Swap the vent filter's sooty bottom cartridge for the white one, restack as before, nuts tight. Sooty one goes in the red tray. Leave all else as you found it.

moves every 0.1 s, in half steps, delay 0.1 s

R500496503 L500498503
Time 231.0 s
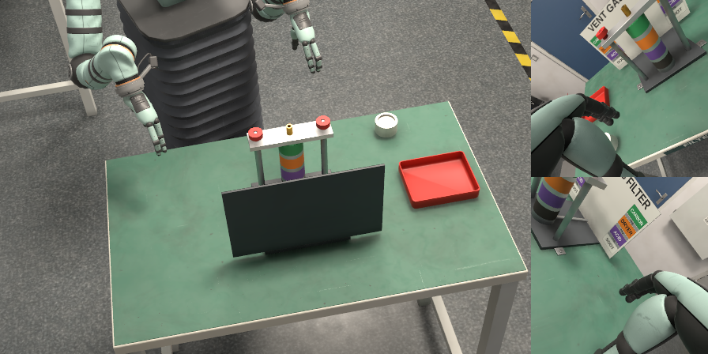C548 R409831578500600500546500411080t513490603i518589604m503590605e361832642 L498827633500600500454500589080t513510603i518411604m503410605e474836702

Le510500501
Le521502504
hold
hold
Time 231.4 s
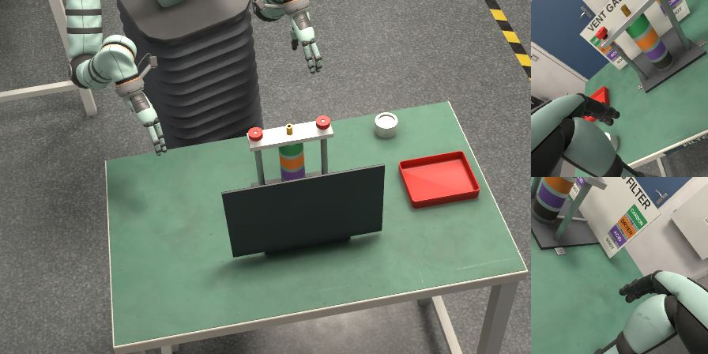C548 R409831578500600500546500411080t513490603i518589604m503590605e361832642 L498827633500600500454500589080t513510603i518411604m503410605e476836702

L500496503
hold
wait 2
B503503497
B511509490
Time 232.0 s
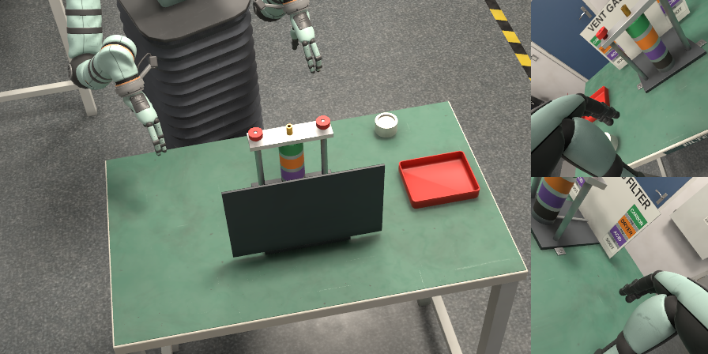C548 R409831578500600500546500411080t513490603i518589604m503590605e361832642 L498827633500600500454500589080t513510603i518411604m503410605e477836702

B522517481
B531524472
B539530465
B545534460
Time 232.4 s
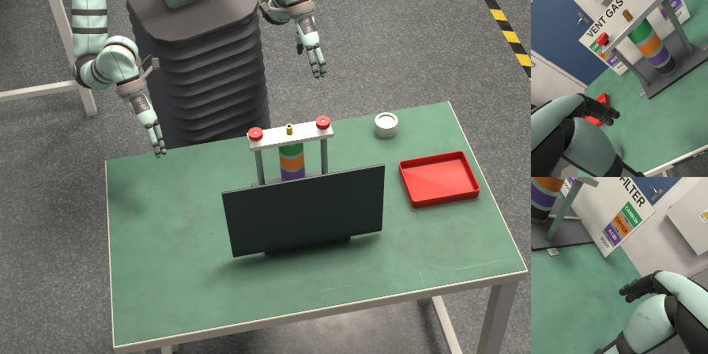C548 R410830575500600500541500409080t513490603i518589604m503590605e367832640 L502826625500600500459500591080t513510603i518411604m503410605e486836695

B549536457
B550537456
B549537457
B545534460
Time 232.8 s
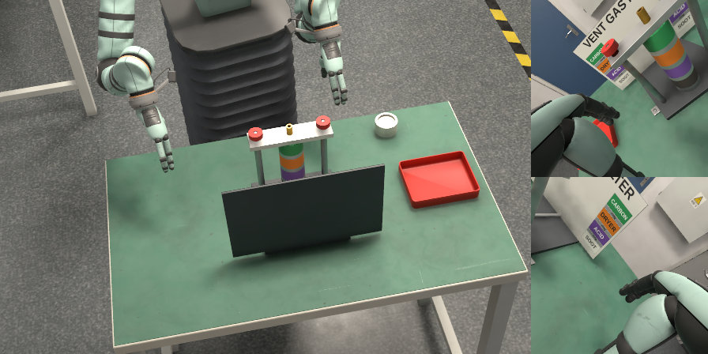C548 R416831564500600500529500404080t513490603i518589604m503590605e380832635 L514827602500600500471500596080t513510603i518411604m503410605e506836674

B540530465
B532524471
B523517479
B513510489
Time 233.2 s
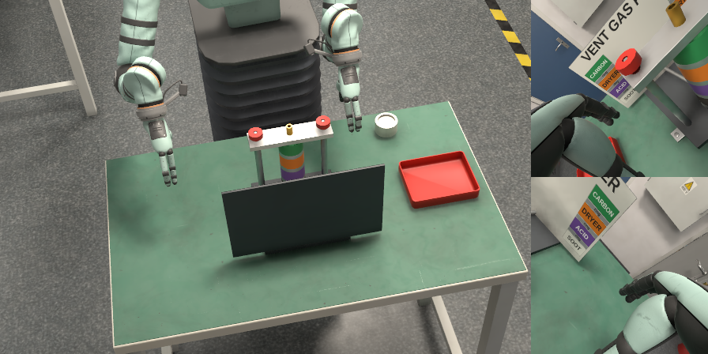C548 R420831554500600500518500402080t513490603i518589604m503590605e391832630 L521827582500600501482499598080t513510603i518411604m503410605e520836655

hold
hold
hold
hold
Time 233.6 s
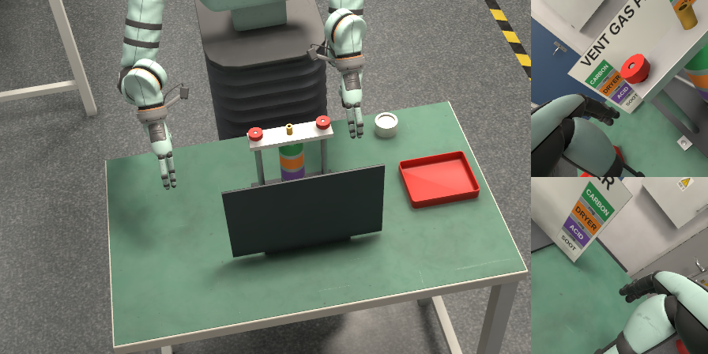C548 R419831553500600500516500401080t513490603i518589604m503590605e393832629 L521826579500600500484500599080t513510603i518411604m503410605e522836651

hold
hold
hold
hold
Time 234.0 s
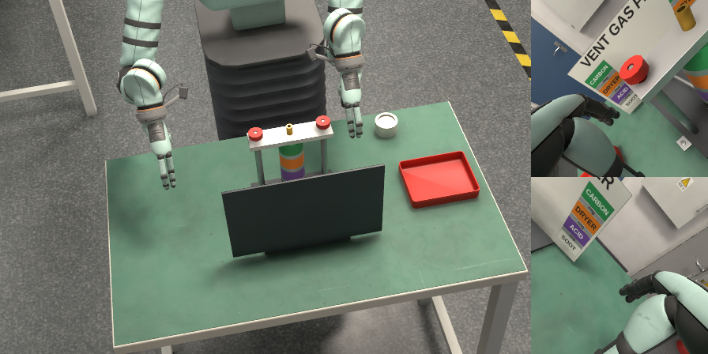C548 R420831553500600500516500401080t513490603i518589604m503590605e393832628 L521827578500600500484500599080t513510603i518411604m503410605e522836651

hold
R500496503e477490498
Re430468492
Re399446487
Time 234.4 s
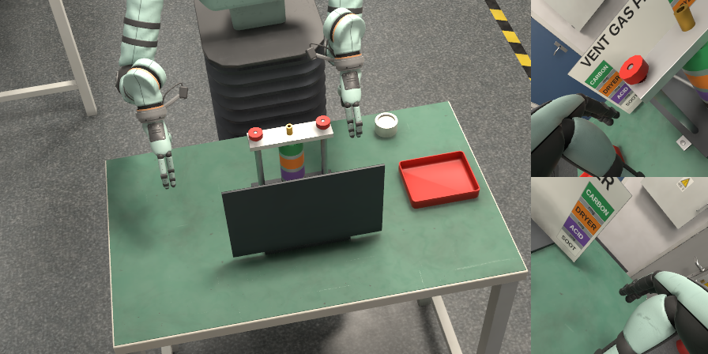C548 R419831553500600500516500401080t513490603i518589604m503590605e391831628 L521826579500600500484500599080t513510603i518411604m503410605e522836651

Re393428485
R500496503e403416483
Re416406481
Re430400481
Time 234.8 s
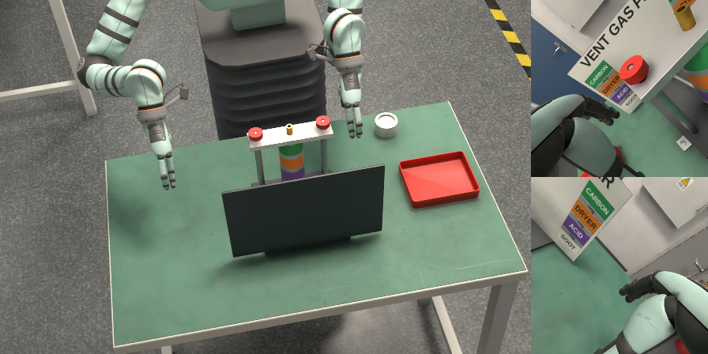C548 R419831553499600500516500401080t513490603i518589604m503590605e370817625 L521827578500600500484500599080t513510603i518411604m503410605e522836651

Re444398480
R503496503e456396480
Re470402480
Re482410481
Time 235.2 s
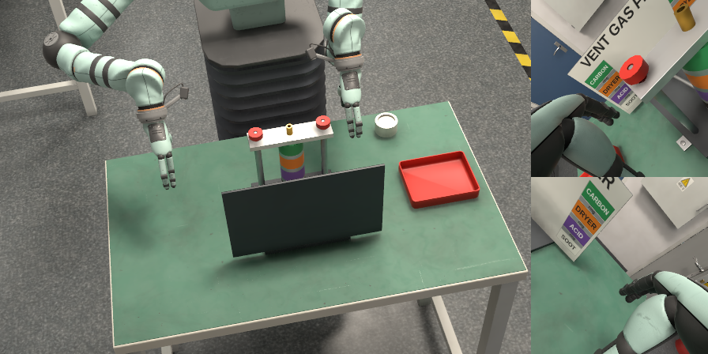C548 R420831553500600500516500401080t513490603i518589604m503590605e357795620 L521827579500600500484500599080t513510603i518411604m503410605e522836651

Re490414482
Re497418483
Re501422484
Re505428486
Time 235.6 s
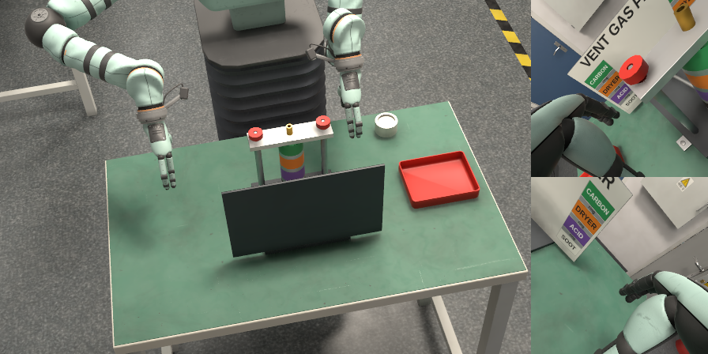C548 R420831553500600500516500401080t513490603i518589604m503590605e354776617 L521827579500600500484500599080t513510603i518411604m503410605e522836651

Re511438486
Re514438485
Re519442485 Le501498499
R502496504t500503501i500497501m500497500e522450485 L501496501500504500500t500497501i500503501m500503500
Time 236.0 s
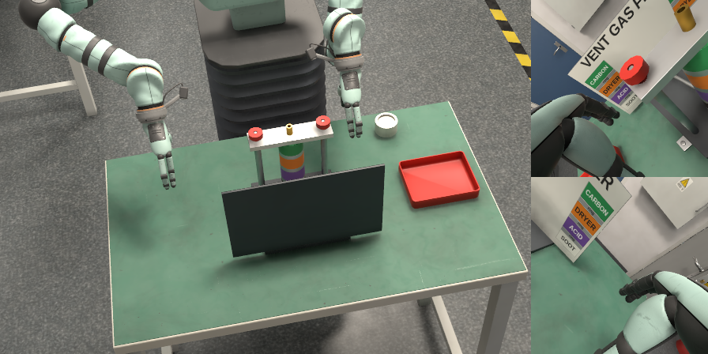C548 R420831553500600500516500401080t513490603i518589604m503590605e356761613 L521826578500600500484500599080t513510603i518411604m503410605e522836651

R507488504501504501500t500509501i500491501m500491500e517466488 L499484499500520500500t500492501i500509501m500509500e525494488
R514480505501508501500t500512501i500489501m500488500e512484490 L496474499500538500500t500488501i500511501m500512500e549490475
R526466508500512500500t500512500i500488500m500488500e514486488 L493464496499556501500t500488500i500512500m500512500e574482463
R534454508499516501500t500511500i500490500m500488500 L491456495499568501500t500489500i500510500m500512500e602468453
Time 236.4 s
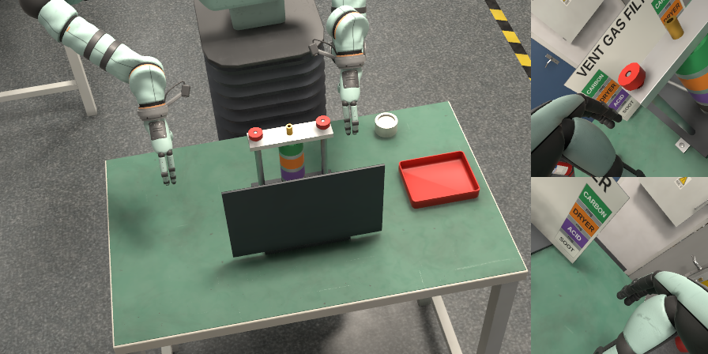C548 R421829553500600500513500401070t513498605i518580606m503582605e360754611 L520824578501600500499500600071t513503605i518420606m503419605e527835648

R541442509499520501500t500511500i500489500m500488500 L491450495500574500500t500489500i500511500m500512500e622450453
R548436510500522500500t500506500i500497500m500498500 L491452495501576501500t500494500i500503500m500502500e603440455
R553436511500524500500t501517498i500491499m500495499 L491454495501574501500t501483498i500509499m500505499e560446457
R554440513500524500500t500502500i500498500m500497500 L489456495500574503500t500497500i500502500m500503500e527452457
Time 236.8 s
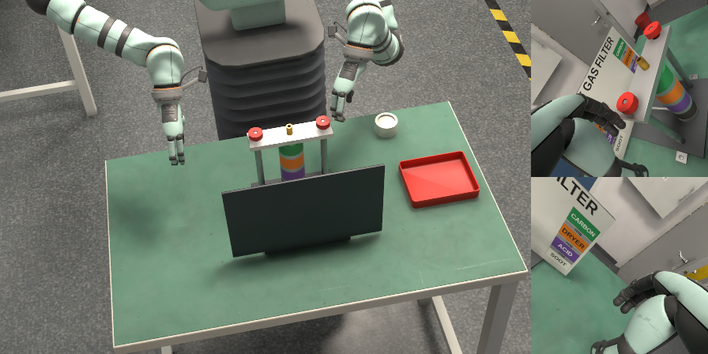C548 R429817554500600500499500400046t513510605i518569606m503569605e365748607 L518815576501600500550499586046t513490605i518431606m504431605e550825638

R558448514500524500500t500510499i500492499m500494499 L484462493500574503500t500490499i500508499m500506499e520450458
R564458514500524500500t499495500i500501500m500499500 L483470492500574500500t499505500i500499500m500501500e521446460
R573472514500524500500 L484478491500574500500e509448462
R578484516500524500500 L483482489500574503500e503446462
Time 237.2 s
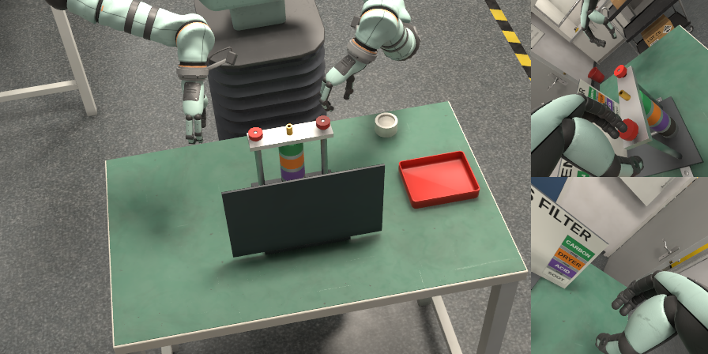C548 R442807557500600500480500402033t513518604i518563605m504565605e378740601 L515807574501600500589499546033t513482604i518437605m504435605e556814629

R578492516500522500500e601470474 L480488489500574503500e500444462
R577498515500522500500 L477496489500574500500e502436460
R570504514500520500500 L477500489500572500500e498430462
R558510514500516500500 L478504488499568501500e489432465
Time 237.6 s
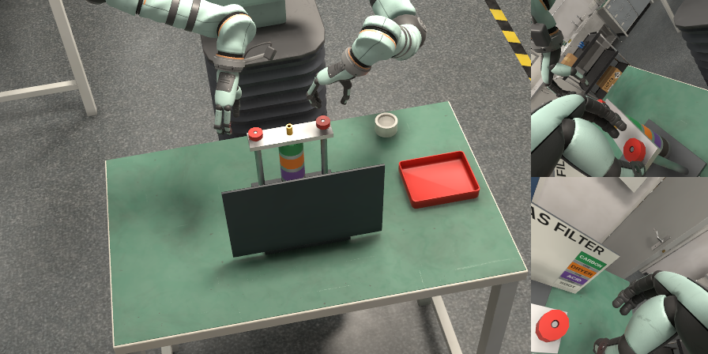C548 R459805560500600500463500407040t512513604i518566605m503566605e399734595 L510805571500600501600500491040t512487604i518434605m504434605e557801621

R539522512500510500500 L481520491499556501500e482456475
R519532507499506499500t501504500i500497500m500497500 L486536495499538501500t500496500i500503500m500503500e480484486
R506536503499502499500t501505500i500495500m500492500 L493540499497518500500t500495500i500505500m500508500
R500534503m500496500 L496534502499506499500m500504500
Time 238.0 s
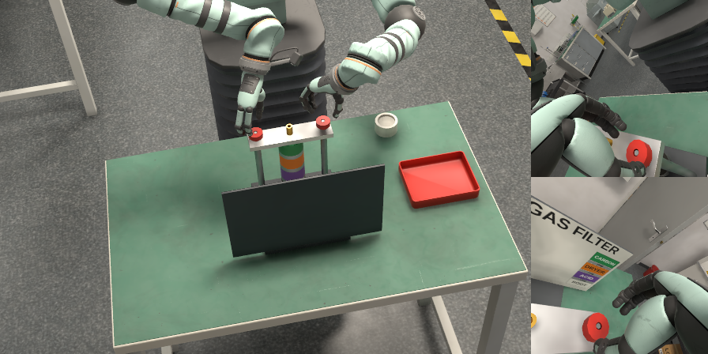C548 R469810562500600500455500411039t512513604i518565605m503565605e412736593 L507810568499600501587501451039t512487604i518435605m504435605e554791615

R499524504t500504500i500495500m500496500 L499526504t500496500i500505500m500504500
R499514504t500503500i500495500m500496500 L500516503t500497500i500505500m500504500
R499506501t500503500 Lt500497500
Rt500503500i500501500 Lt500497500
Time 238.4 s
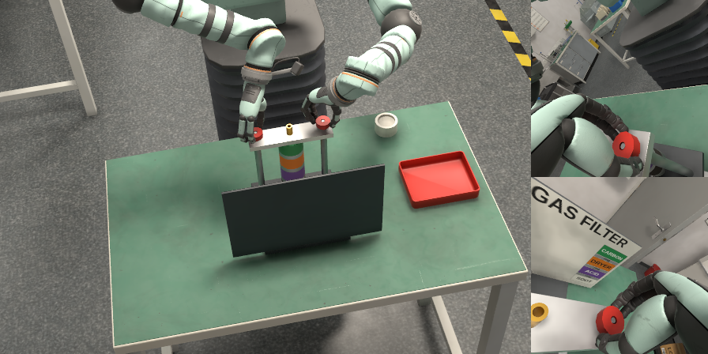C548 R469817562500600500455500411028t513518604i518560605m504559605e413739592 L507817568500600500586500448028t512482604i518441605m504441605e553795616

Rt500499500i500499500m500501500 Lt501495499i500504499
Rt501511498i500491498m500497499 L500498503t502483496i500511497m500505498
Rt502522493i499483495m500493497 Lt503472490i499518494m500509497
Rm500493498 Lt503471489i499519493m500510496
R499496504t502521493i499484495m500493498 L499496504t501478493i499515495m500509497
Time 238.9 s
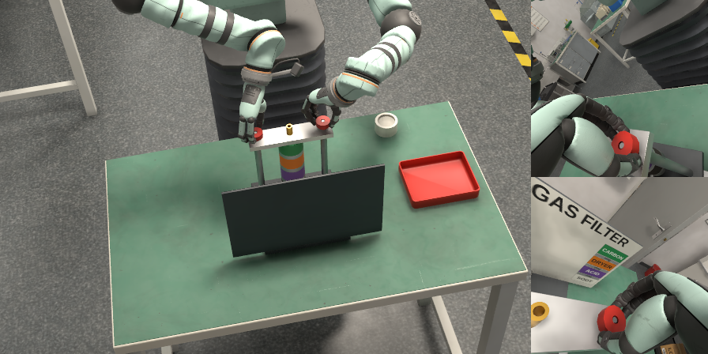C548 R469817562500600500455500411023t512521604i518558605m503556604e413739592 L507817568500600500586500448022t513478604i518444605m503443605e553795616

R499494504 L499494504t501480494i499514496
Li499513496m501508498
Rt503522493i499483495 Lt501482495i499511497m501507498
Rt503524492i499482494m501493497 Lt501483495
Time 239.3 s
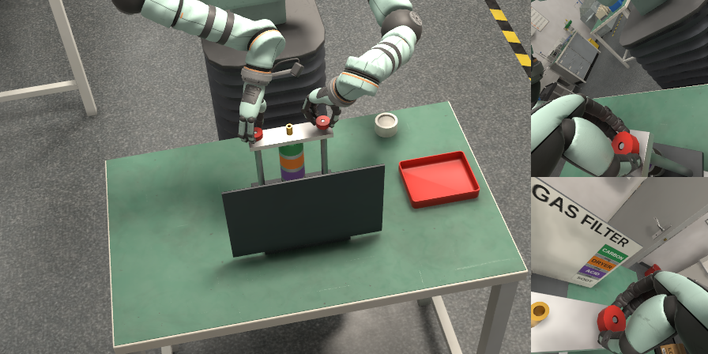C548 R469817562500600500455500411022t512522604i518558605m503556605e413739592 L507817568500600500586500448022t513479604i518444605m503443605e553795617

Rm501492497 Lt500489497i500507498m500504498
R499494504500478500500t503521493i500484495m501493498 L497494503500476500500t500492498i500505499m500503499
R500494503500442500500t502518494i500485496m500494498 L497494503500440500500t500493499
R500494503500412500500t501513496i500489497m500496499 L497494503499412499500t500489498i499507498m501505499e527556539
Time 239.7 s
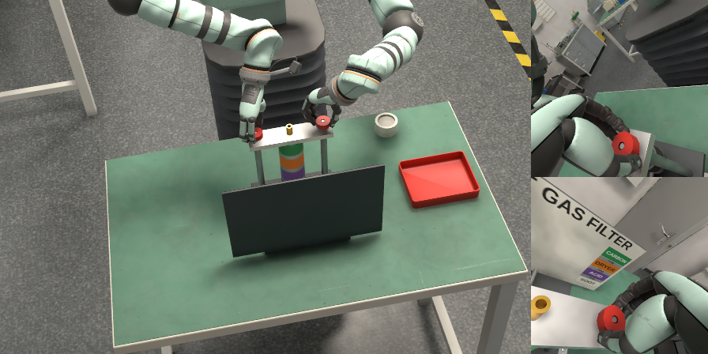C548 R469817562500600500467500406022t513522604i518558605m504556605e411740592 L506817568500600500592500461023t513480604i518444605m503443605e554796617

R500494503501392499500t501509498i500491498m500497499 L497494503499394499500t501482495i499511497m501507498
R502496504501384499500 L499496501499384501500t502478493i499513496m501508497e527554547
R502496504500382500500t501510498 L499496501499384501500t502478493i499514496m500509497
R500496506500388500500t501512497i499489497 L500494500499390501500t502480494i500512496e511528527
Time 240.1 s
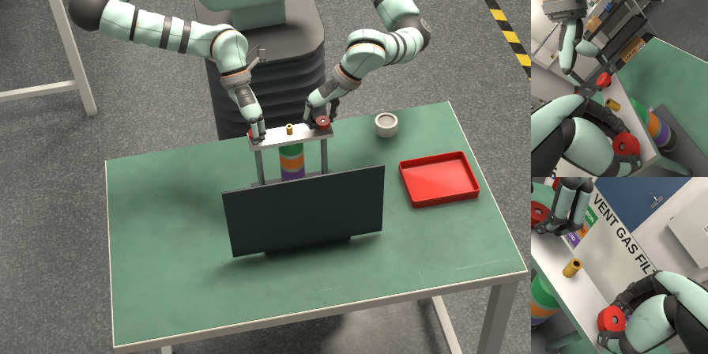C548 R469817562499600500545501411023t513521604i518559606m503556605e390749593 L506817568501600500592499540022t512479604i518445605m504443605e560808627

R500496506501398499500t502515496i499486496m501494498 L501494501499398501500t501482495i500511497m500508498
R503496506501402499500t502516496i499485496e482538502 L501496501499402501500t501485496i499509497m500506498e493506502
R503496506501398499500t502518494i499483495m501492497 L501496501500398500500t501489497i499507498m500505498
R502496507501392499500t502519494 L503496503500392500500t500493499i499504499m500504499e463496478
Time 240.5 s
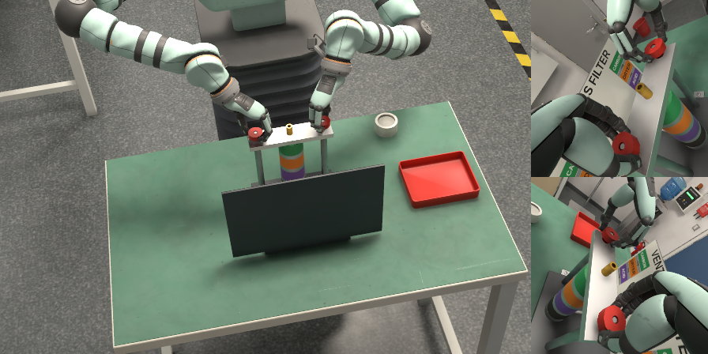C548 R469817561499600499595501469023t513522604i518559606m503556605e381755596 L505817568500600500537500593023t512479604i518445605m503443606e562812631

R502496507503396497500t502517494i500484495 L503496503500398500500t500494499
R502494507504404498500t502516495i500485496m500493498 L504496504500404500500t500493499i499506499
R500494508503412500500t501509498i500491498m500496499 L499494504500414500500t500495499i500504499m500503499e464468463
R500494508500422500500t500501500i499499500m500499500 L496494504500426500500t499499500i500501500m500500499e521390440
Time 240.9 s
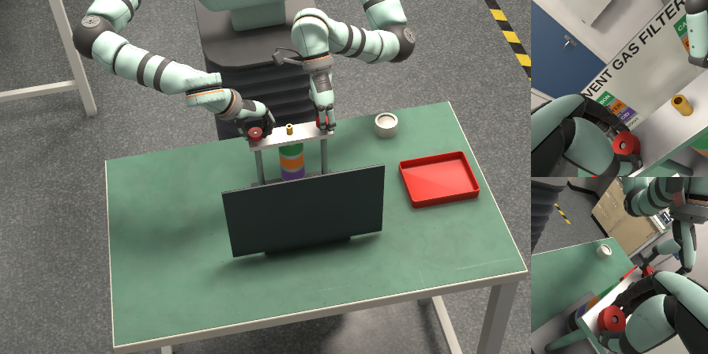C548 R469817561500600500594500535022t512522604i518558606m503556605e388767592 L506817567500600500471500596024t513480605i518443606m503443606e552812626

R500494508499434501500t501499500i499501500m500501500 L499496507500436500500t500501500i500499500m500499500e546324431
R500494508500480503500t501499500i500502500m500502500e524522495 L506494508500478500500t501502500i500498500m500499500e543378466
R499496507501542501500t500499500i500503500m500503500 L504494507501538501500t500503500i500498500m500499500e541484512
R499498507500588500500t500499500i500503500m501503500 L497496506503586503500t500503500i500498500m500498500e548556543
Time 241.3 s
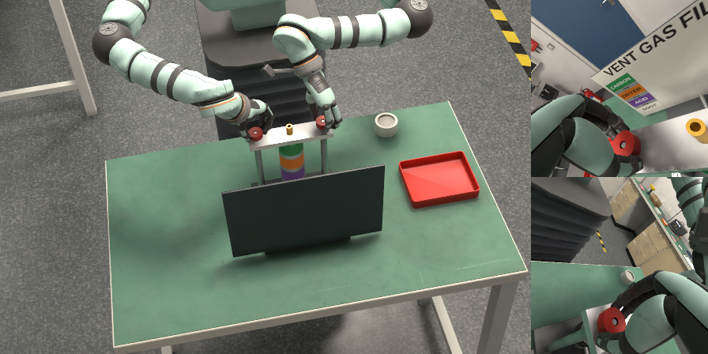C548 R469816562500600500576500565028t512519604i517560606m503558605e397770589 L506817567501600500441501580028t513481605i519441606m503440606e558785615

R502496504499610501500t500496500i500504500m501506500 L499496504501608501500t500505500i499494500m500495500
R503496503500616500500 L503496503499616501500t500503500i499494499m500496499
R503498503500616497500 L503496503499616501500
R503498503500610497500m500501500 L503496500500612503500i500499500e529524533
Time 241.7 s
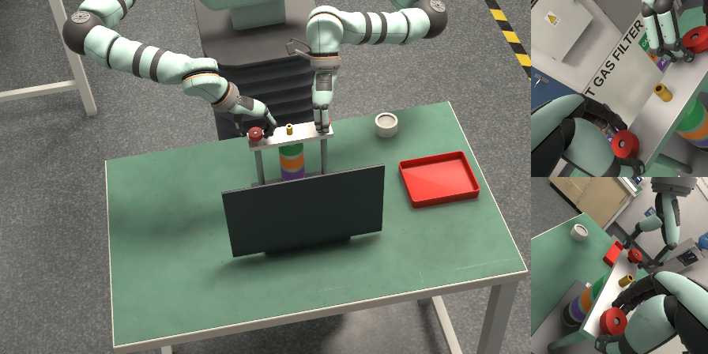C548 R469816562498600500599502490036t512516604i517564606m504564605e383766594 L506816568501600501516499599036t513485605i518435605m503436605e569795625

R501496501500604497500 L501498499500606503500i500501500
R500496500499606499500 L500498500500606503500
R500496500499612499500 L500496500500610503500
R503496500499618499500t500505500i501494500m500495500 L501496501499614501500t500495500i500504500m500504500e464490468
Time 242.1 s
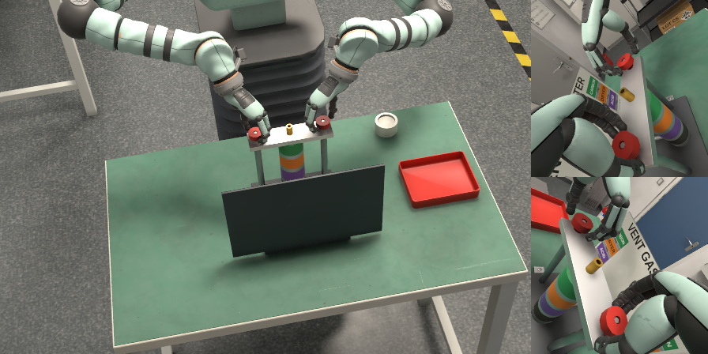C548 R469817562499600500569501428037t512515604i517565606m504565605e382756595 L506817568501600501577499564037t512485605i518435605m503435605e573798629

R503496500499620501500 L500496503499618501500i500505500
R500496500499614501500t500505500i500494500m500495500 L500496503499614501500t500495500i500505500m500505500
R499494501499602501500t500502499i500497499m500499499 L499496501500602500500t500496500i500504500m500505500
R497494503499564501500t501510498i499492498m500497499 L497496503500564500500t500494499i500504500m500501500
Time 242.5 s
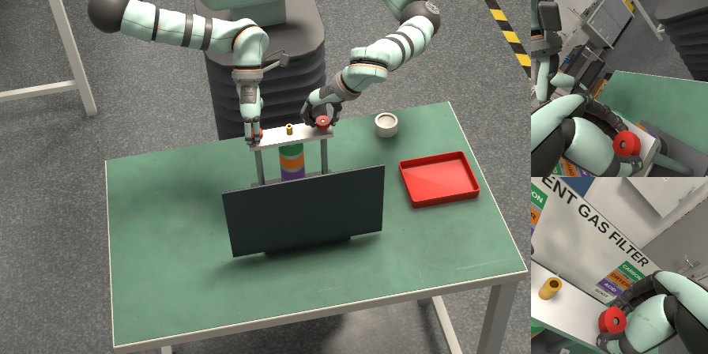C548 R469817562501600500480501402028t512519605i518559606m504560605e400749590 L506817568500600500596500473028t513481605i518440605m503440605e564793621

R499496504500492503500t503522493i499485495m500494497 L496494504500492500500t501482495i500511497m500504499
R499496504500432503500t503528490i499481494m500491497 L496496504499430499500t502476492i499515496m501506498e538534530
R497496506500400500500t502521493i500486495m500494498 L496496504499398499500t502482495i499511497m501504499
R496496504500386500500t502522492i499484495m500493498 L496494504500386500500t502481494i499512497e551536548
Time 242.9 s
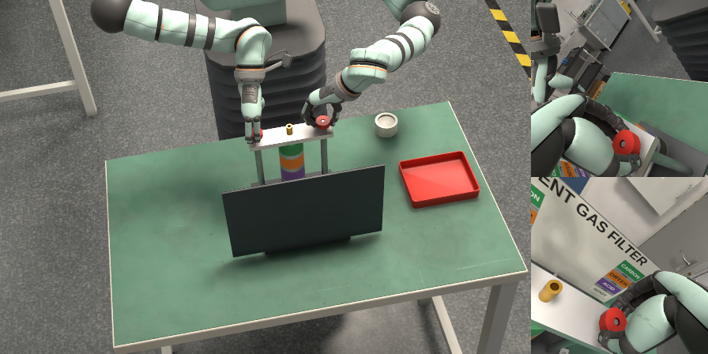C548 R470816562500600500496500400023t513523604i518557605m504558604e401749590 L507817568501600500599499490023t512479604i518442605m503442605e564793620

R496498504500382500500t503524491i499482494 L496496502500382500500t503480493i499512496m500505498
R497498503500384500500t502524491m500492497 L499496501499384501500t503477493i499514496m500508498
R496496502501388499500t502521493i500484495m500493498 L499496501499392501500t503478493m500507498e516500512
R497496500501392499500t501518494i499486496m501494498 L499496501499396501500t503480494i499513496
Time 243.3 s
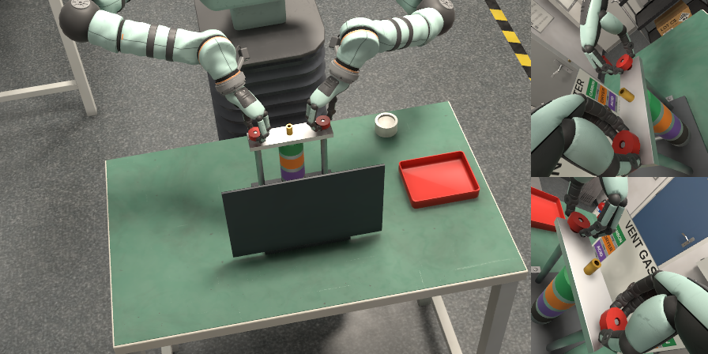C548 R469816562499600500566501425022t513523604i518558605m503559604e383758595 L506817568501600500578499562023t512478604i518443605m503442605e574797629

R499496501501390499500t501514496i499489497m501495499e501556496 L500496500500390500500t502484495i500510497m500505498
R499496501501386499500t500511497i499491498m501496499 L500496500501384501500t502488497i500508498m500504499
R500496500501382499500t500509498i500492498m500497499 L500496500500382500500t502491498i499506499m500503499
R501496501501382499500t500506498i500494498m500498499 L501496501500384500500t501494499i499504499m500502500
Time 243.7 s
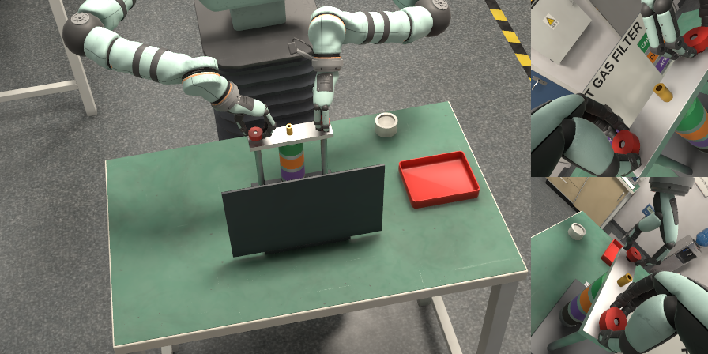C548 R469816562499600500600502510024t513522604i518558605m504559605e382767594 L506817568500600501496499600023t513478604i519442605m503442605e571794625

R502496504501392499500t500503500i500498500m500499500 L499496501499396499500t500498500i500502500m500501500e445412445
R503496503501412499500t500501500i500501500m500501500 L499496501499412499500t499500500i501500500m500499500e452378452
R502496504500448500500t500500499m500502500 L503494503500446500500t500501500i500499500
Rt499499500i500502500m500502500 L504494504500480500500t500502500i500498500m500499500
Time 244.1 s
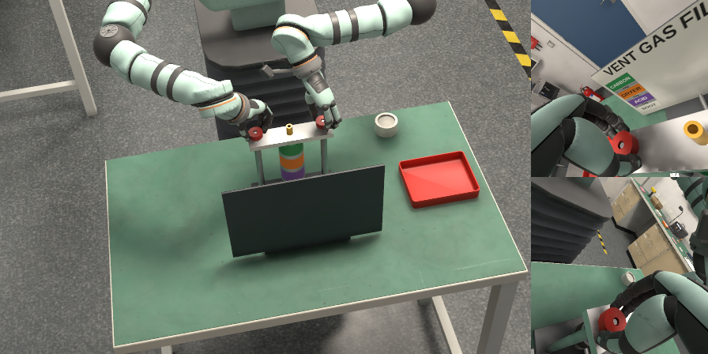C548 R469816562501600500568500573026t514520604i518559605m503560605e398772589 L506816567501600500432501573026t512480605i519442605m503440605e560775614

Rt499498500i500503500m500503500 Lt500502500i500497500m500498500
R503496503500500500500t499495500i500505500m500505500 L502496504t500506500i500495500m500495500
Rt499495500i500503500m500503500 Lt500505500i499494500
Rt499495500 Li499497500m500498500
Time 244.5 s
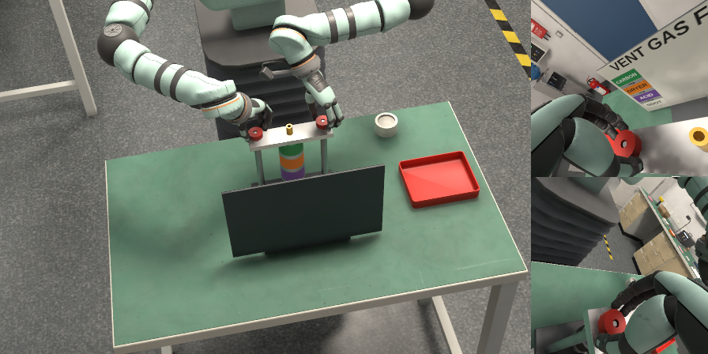C548 R469816562501600500565500576034t513517604i518563605m503564605e400771589 L506816568501600500429500571034t512484605i519437606m503437605e558771613

R500498503500506500500t500498500 L499498501499506501500i499500500
R502498504500536500500 L497498503499536501500
R502500504499572501500t500501500 L499498504501572501500
R502498504499598501500 L502498504500596500500
